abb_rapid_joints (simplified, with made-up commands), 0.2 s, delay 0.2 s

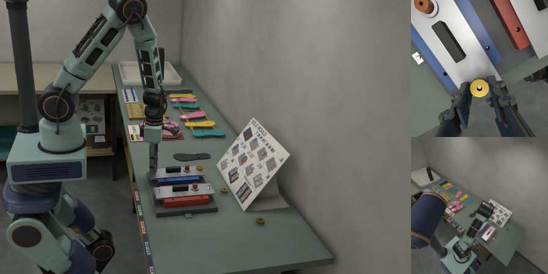R joints 6 30 26 137 -40 20 -109, 341 97 821, 0 0 -100, -28 -96 0, 28. Torso joints 351. Base. Camera 137 -1208 1559, 27 87 -41, 96 -26 8
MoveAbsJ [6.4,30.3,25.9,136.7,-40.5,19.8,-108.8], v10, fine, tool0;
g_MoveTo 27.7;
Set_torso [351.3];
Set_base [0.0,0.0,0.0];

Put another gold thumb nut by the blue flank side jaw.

MoveAbsJ [-1.7,28.6,17.0,137.0,-28.4,17.1,-80.9], v200, fine, tool0;
g_MoveTo 21.9;
Set_base [0.0,0.2,0.0];
